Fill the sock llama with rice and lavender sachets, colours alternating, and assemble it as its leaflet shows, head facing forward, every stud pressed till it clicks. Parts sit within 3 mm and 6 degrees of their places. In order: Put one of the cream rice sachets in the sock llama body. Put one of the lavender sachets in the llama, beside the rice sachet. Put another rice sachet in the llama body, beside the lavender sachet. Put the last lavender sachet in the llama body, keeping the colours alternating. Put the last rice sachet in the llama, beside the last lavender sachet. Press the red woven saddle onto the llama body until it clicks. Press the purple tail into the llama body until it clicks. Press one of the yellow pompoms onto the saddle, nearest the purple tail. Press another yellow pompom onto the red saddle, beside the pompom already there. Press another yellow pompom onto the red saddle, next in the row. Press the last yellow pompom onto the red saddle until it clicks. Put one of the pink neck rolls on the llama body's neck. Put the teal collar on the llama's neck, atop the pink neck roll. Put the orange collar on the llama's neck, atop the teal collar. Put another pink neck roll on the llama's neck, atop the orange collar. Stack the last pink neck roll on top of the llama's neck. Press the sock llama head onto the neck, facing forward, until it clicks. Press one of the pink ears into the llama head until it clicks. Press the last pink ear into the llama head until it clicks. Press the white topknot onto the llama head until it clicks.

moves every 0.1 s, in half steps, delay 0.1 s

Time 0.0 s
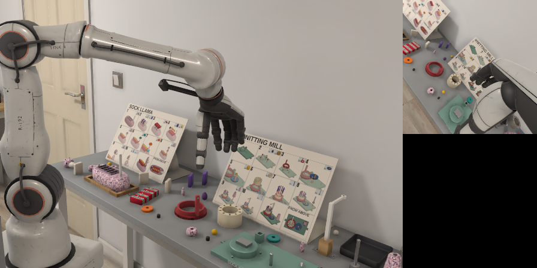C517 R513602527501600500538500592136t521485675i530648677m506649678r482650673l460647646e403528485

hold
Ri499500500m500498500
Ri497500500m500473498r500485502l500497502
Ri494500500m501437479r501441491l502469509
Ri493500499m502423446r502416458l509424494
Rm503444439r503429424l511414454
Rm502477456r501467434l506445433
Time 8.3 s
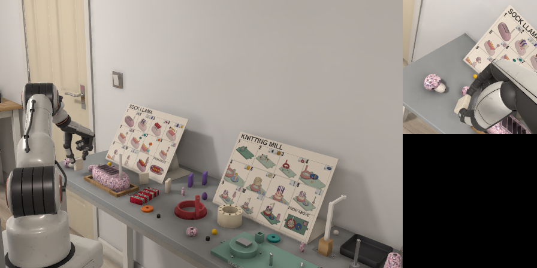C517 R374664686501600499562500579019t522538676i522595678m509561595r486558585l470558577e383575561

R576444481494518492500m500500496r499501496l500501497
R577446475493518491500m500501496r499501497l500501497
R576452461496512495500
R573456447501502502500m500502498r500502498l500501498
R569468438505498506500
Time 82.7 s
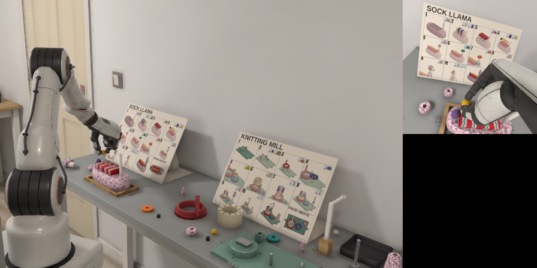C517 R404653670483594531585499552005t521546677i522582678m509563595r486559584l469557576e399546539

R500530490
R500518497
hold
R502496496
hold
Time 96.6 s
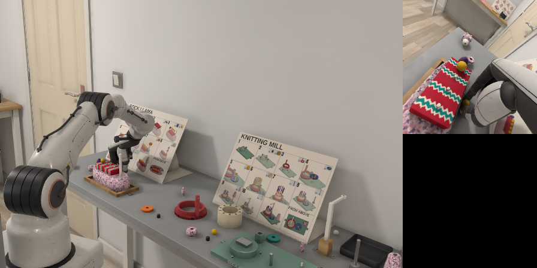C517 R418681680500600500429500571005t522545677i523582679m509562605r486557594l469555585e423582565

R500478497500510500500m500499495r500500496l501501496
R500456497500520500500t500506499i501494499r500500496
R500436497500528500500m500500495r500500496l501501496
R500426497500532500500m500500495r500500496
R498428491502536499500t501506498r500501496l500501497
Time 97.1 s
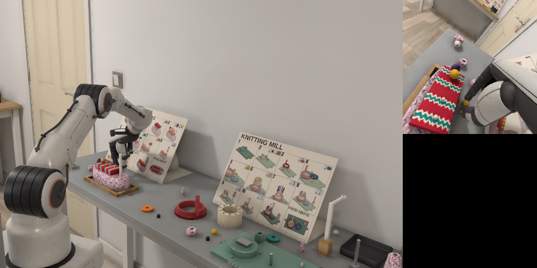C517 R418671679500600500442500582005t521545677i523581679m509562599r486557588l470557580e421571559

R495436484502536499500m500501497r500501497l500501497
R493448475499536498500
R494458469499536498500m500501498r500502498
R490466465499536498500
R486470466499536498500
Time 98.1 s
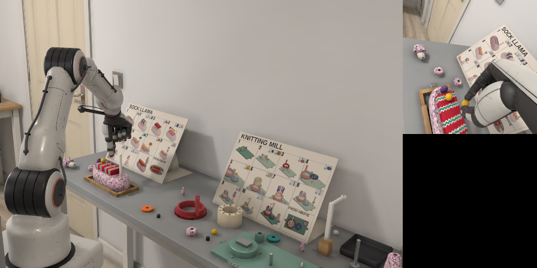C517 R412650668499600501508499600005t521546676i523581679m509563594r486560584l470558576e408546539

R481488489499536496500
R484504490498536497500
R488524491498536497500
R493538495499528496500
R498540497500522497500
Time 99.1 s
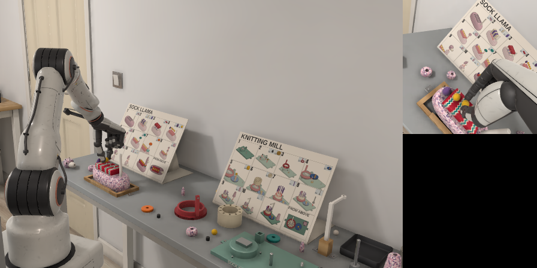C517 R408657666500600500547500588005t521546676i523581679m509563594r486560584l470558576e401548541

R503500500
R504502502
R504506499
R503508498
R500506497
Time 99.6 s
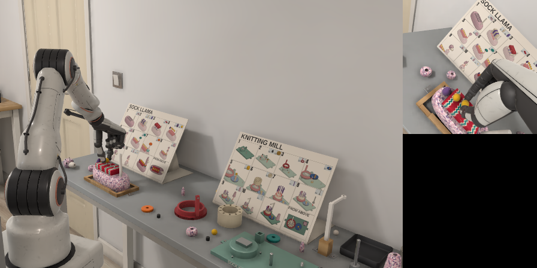C517 R408658666501600500547500588005t522545676i523581679m509563594r486560584l470558576e401549542

R500504497
hold
hold
hold
R500504497t501508498i501493497r499500500
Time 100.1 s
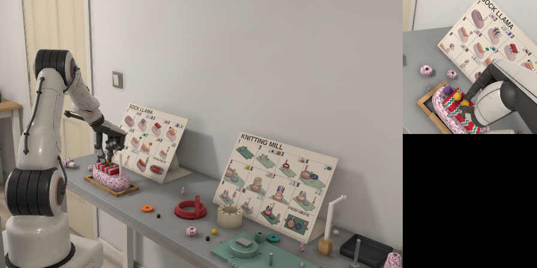C517 R408659666501600500547500588005t522545676i523581679m509563594r486560584l470558576e401549542

R500510497t501514496i502486495
R500514497t502522493i503480492m500500499r499500499l500500499
R502518496m500500497r500501497l500501498
R502520496m500501496l500501497
R502520496t503521494r500501497
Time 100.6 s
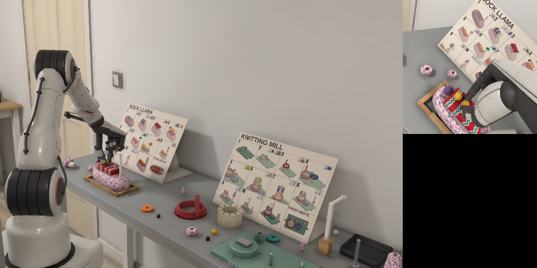C517 R408660666501600501547499588004t521546676i523580678m509563592r486560582l469558575e401549543

Rt502521494i504480492m500500498r500501498
hold
R500510497
R500502497
R500494497
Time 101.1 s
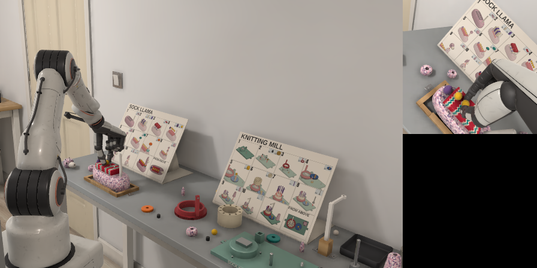C517 R408660666500600500547500588004t521546676i524579678m510564590r486561580l469559573e401549543

R500488497
R500486497
hold
hold
hold
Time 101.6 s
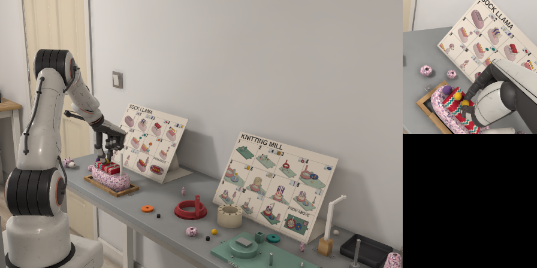C517 R408659666501600500547500588004t521546676i524579678m510564590r486561580l469559573e401549542

R502502499t502516495i502485494m500500499l500500499
R502506499t500505499i500495499m500500499l500500499
Rt500499500i500501500m500500501l500500501
R502500496t500499500i500501500m500500501l500500501
Rt500498500i500502500
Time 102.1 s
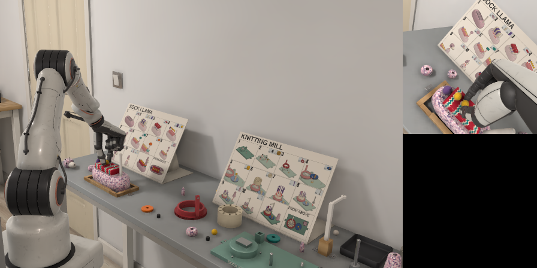C517 R408660666501600500547500588007t521544677i524581678m510564590r486561580l468559573e401549543

Rt500498500i500502500
Rt500495500i499507500m500499502r500499502l501499502
Rt500491500i498514500m500497505r500500505
Rt500494500i498512500m500497507r500499506l502497505
Rt500498500m499500509r500499504l502496505
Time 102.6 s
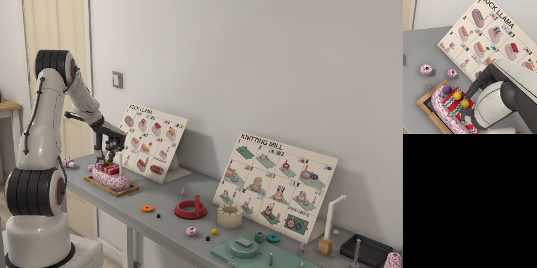C517 R408660666501600500547500588020t521536677i522594678m510561595r486560584l469557576e401549543

R500494497t500502500i499501500m499501507r500496506l502497505
R499472498498500494500t500496500i499505500m499501506r500497505l500500506
R503450500494500487500r500499506l500501505
R533456500490506485500t500496500m500500503r500500503
R573478499489510486500m500500502r500500503
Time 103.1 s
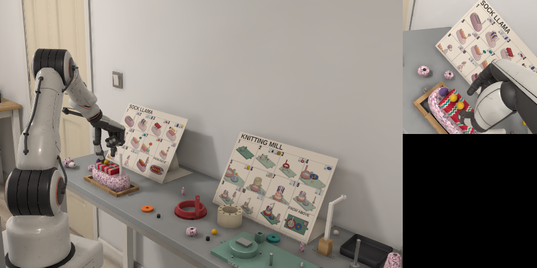C517 R411653666508600496549499587027t521533677i522600678m509562604r486557592l470555584e401549542

R597496497490512487500
R607500497490514487500
R604504497490514487500
R603504498492514486500
R603504498492514486500
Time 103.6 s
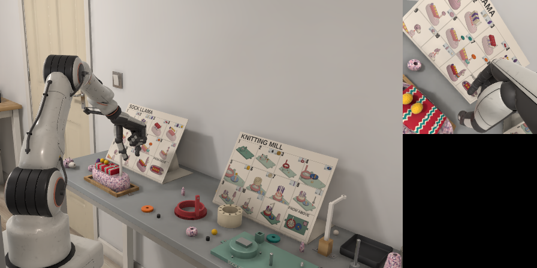C517 R439653665518597485560501580027t521533677i521601678m509561605r486557594l470555584e407554548

R607504497492514486500
R607504494492512486500
R605504491492512486500
R603504488493512488500
R604504484494506489500
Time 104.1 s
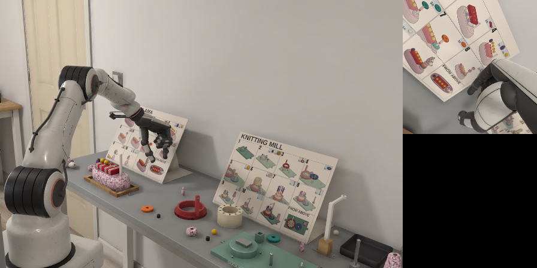C517 R468655663525593474569501572027t521533677i521601678m509561605r486557594l470555584e416563555

R604502480497498492500
R603502475500490497500
R602504471502484499500
R604502467502482499500
R600502465503484500500
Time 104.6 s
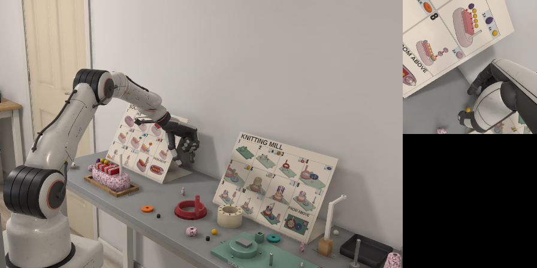C517 R497656657530592475562501578027t521533677i521601678m509561605r486557594l470555584e428563552

R598502463503484500500
R596512463503482500500
R594524464502480499500
R575552472500488497500
R546576481499496496500
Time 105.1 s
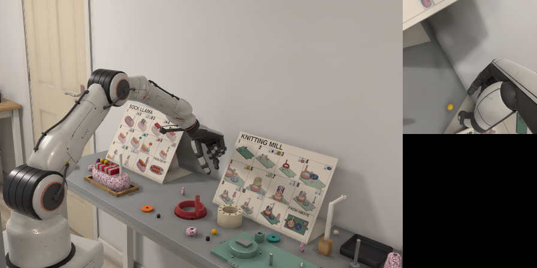C517 R522662648534592479550501587027t521533677i521601678m509561605r486557594l470555584e440564547

R523576490
R505554496501500494500
R499530498
hold
hold
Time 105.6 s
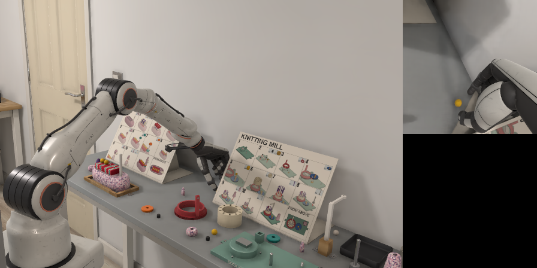C517 R525675647537591479550500587027t521533677i521601678m509561605r486557594l470555584e443569550

hold
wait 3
R497498500
hold
hold
hold
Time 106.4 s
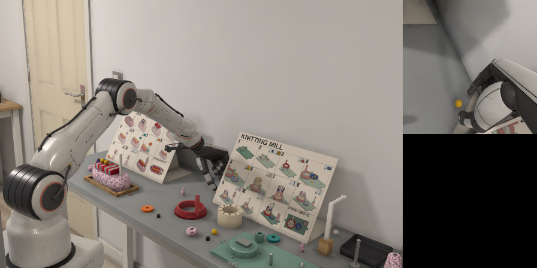C517 R525675648537591479550500587027t521533677i521601678m509561605r486557594l470555584e442569550

R499512498t500506500i500494500
R499524498
R499528498i500493500
R499520498t500504500i500493500
R499510498t500504500i500493500
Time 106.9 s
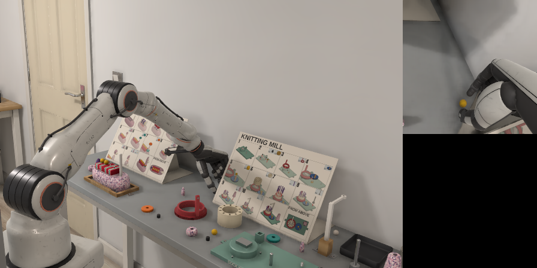C517 R525680648537591479550500587018t521538677i522595679m509561605r486557594l470555584e443572551

R499502498t500504500i500493500
Rt500505500i500493500
Rt500504500i501493500
R499498498t500505500i501493500
Rt500505500i501493500
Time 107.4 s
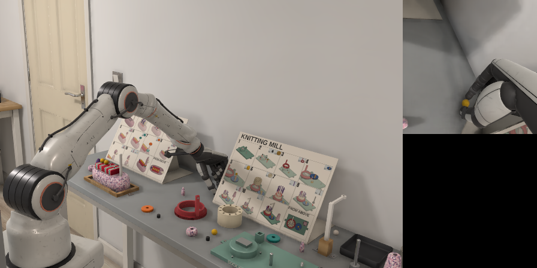C517 R525681648537591479550500587007t521545677i522584679m509561605r486557594l470555584e443572551

Rt500501500i500497499
Rt501504498i501494497m500500499r500501498l501500499
Rt501505498i501494497m500500496r500500496l501501496
Rt501505499i501496499m500500495r500500496
R499494498t500504499m500500495r500500496l500500496
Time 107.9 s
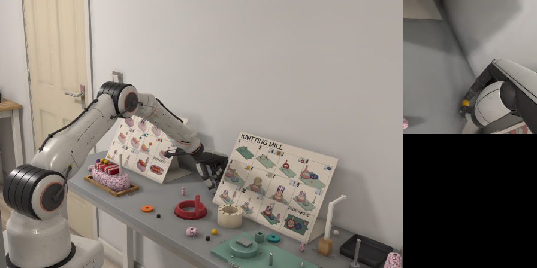C517 R525681648537591479550500587005t521545677i523581678m509562603r486557591l470556582e443572551

R496472501m500500496r500501496l500501497
R485452504500502500500t500504499m500500497
R451454513499508498500
R416468520498514497500
R399476526496518495500
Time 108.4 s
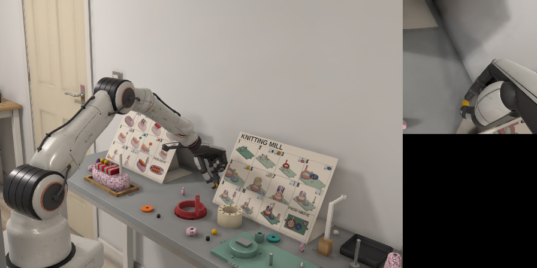C517 R518673650536590478553500585005t521545677i523581679m509562598r486558587l470557578e437567551

R399476526496520495500
R399478526495520497500
R397478525495518497500t501505499m500500499r499501499l500500499
R398478522495518497500t501506498i500495498m500501498r499501498
R400476518496516498500m500501497l500500498
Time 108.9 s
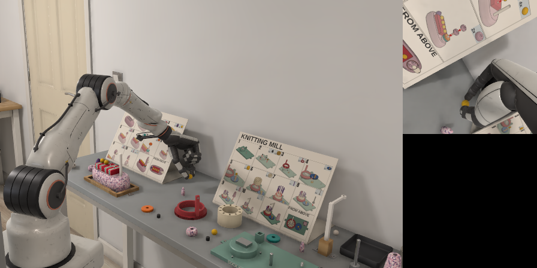C517 R490667657535589469567499574005t521545677i523581679m509562597r486558586l469557578e423568557

R398476516496510498500t501506499r500501498
R397476512t502505499
R395476509498496501500
R397474505500488503500
R397474502501484504500
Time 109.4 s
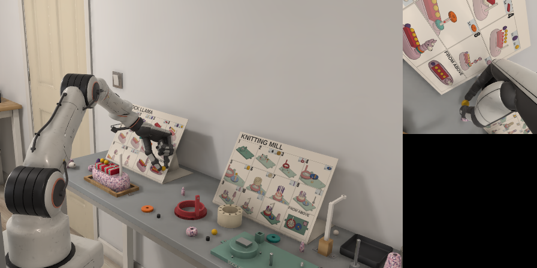C517 R462661661535588467569499572005t522545677i523581678m509563595r486559584l469557576e410565557

R396476500501484504500
R400476500501486504500t500505499i501496499
R399476498501486504500
R398474496502486503500
R399476498502486503500
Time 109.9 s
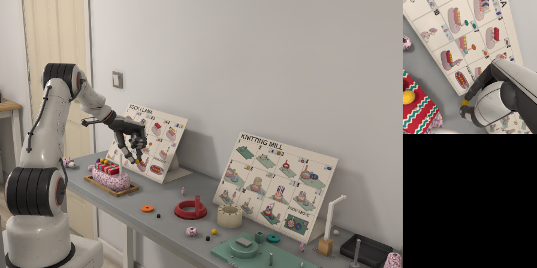C517 R433655661537589474558500582005t522545677i523581678m509563595r486559584l469557576e399558551

R402484498501486504500i500496499m500499501l501500501
R410494499501488504500r500500501
R443516499501492504500t500506499i500495499
R479534496m500500499r500500499l500501500
R499528496t500505499i501494498
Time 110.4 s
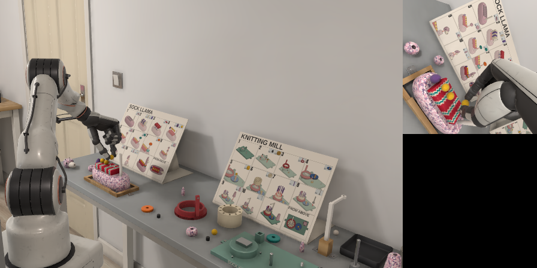C517 R412655662538590480549499587005t522546677i522582679m509562596r486559585l470557577e393557550

Rt500504499i501495498
Rr500500501l501500500
Rt500504499m500500501l501499501
Ri500496499
hold
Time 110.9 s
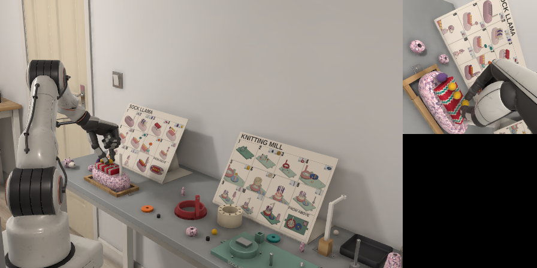C517 R411657662537591479549500587005t521545677i523581678m509562595r486559585l470557577e393557550

hold
R503496498
hold
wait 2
R499500498
R499502498
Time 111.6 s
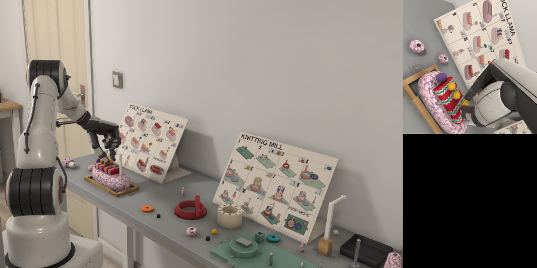C517 R412657662537591479549500587005t521545677i522581679m509562596r486559585l470557577e393557550

R500506500
R502510499
R500510497
hold
R500500497
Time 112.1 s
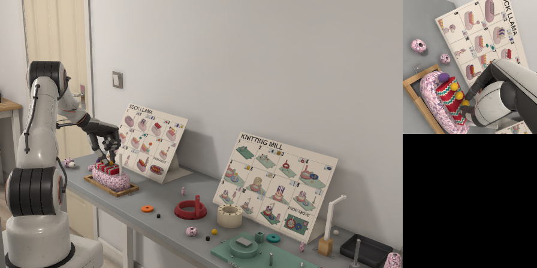C517 R411660662537591479549500587005t521545677i522581679m509562596r486559585l470557577e392558551

hold
hold
R503504498t501508498i501493498
R505510496t502510497i502491497m500500497r500501497l500501498
R506514495i502490497m500500496r500501496l500501497
R507518492t502512497i502489497m500500496
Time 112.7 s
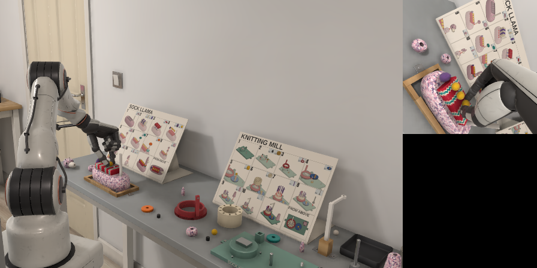C517 R412661662537591480549500587004t521546676i523581678m509563594r486560584l469558576e393558551

R507522492t503515496i502488496m500501497r499501497l500501497
Rt502516495i503484494m500501497
R507524492t502519495i503483494
R507522492t502521494i503481493r500501499
R502514493i503480492
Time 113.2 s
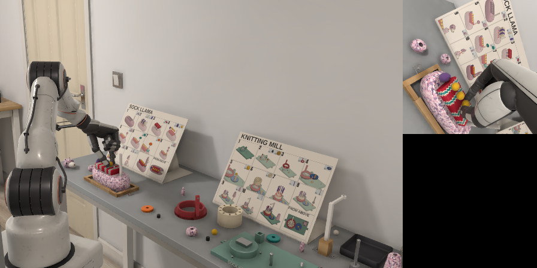C517 R412661662537591481549499587005t521545676i523579678m509564590r485560580l469559573e393559551

R501506494
R501496494
R499490496
R500490497
Rt502515496i502486495l500501499
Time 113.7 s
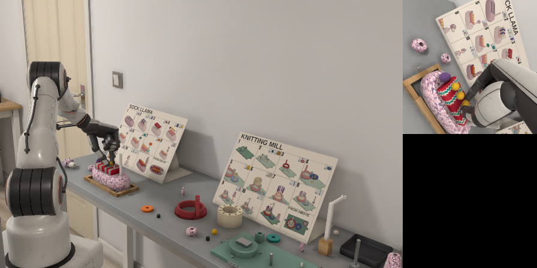C517 R412660662537591479549500587004t520546676i523579678m509564589r486561580l469559573e392558551

Rt502509498i502491497m500501499r500501499
hold
Rl501500500
R500502497i501491497
R500506497
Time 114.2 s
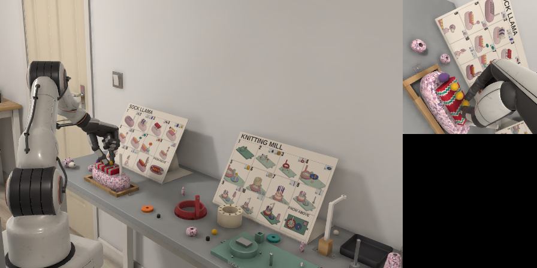C517 R412659662537591479549500587006t521545677i524580678m509565589r486562579l468560572e393558551

hold
hold
Rt502512497i502490497m500499500
Rt501510497i501491497
Rt501508498i501493498
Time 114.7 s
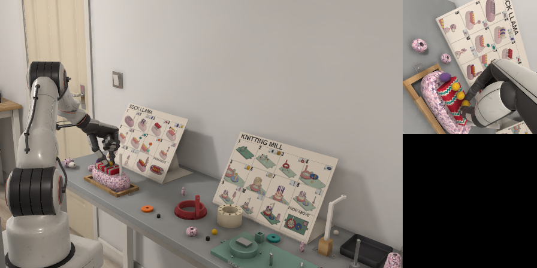C517 R411660662537591479549500587005t521545677i523580678m509564589r486562579l469560572e392558551

Rt500502499i500497499m500501500
Rt500499500i500501500
Rt500498500
Rt500498500i500502500
Rt501498500i500502500
Rt501495500i499508500m500499502r500499502l500499502
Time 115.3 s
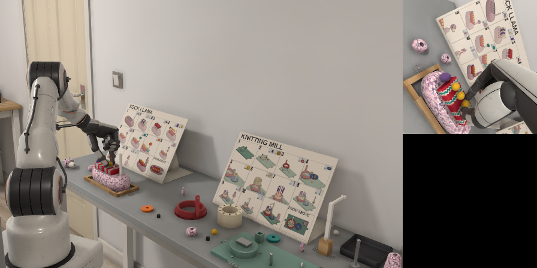C517 R411660662537591479549500587010t520542676i523582678m509565589r486562579l469560572e392558551

Rt501492500i499514499m500498506l501496504
Rt500495500m500497511r500497508l500498506
Rt500499500i499507500m500499506r500498505l502497505
Rm500497506r500498509l501499507
Rm499499505r500499507l501499506
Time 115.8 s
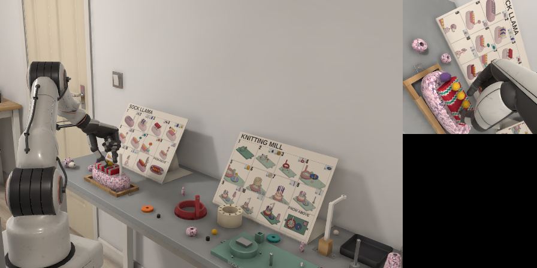C517 R411660662537591479549500587021t521537677i522597678m510562598r486558587l470556579e392558551

Rm499499505r500499506
Rl501500503
Rm500501503r500499502
Rt500502500i500497500
R502494496t500505500i500495500
R501492494i500495500m500501501
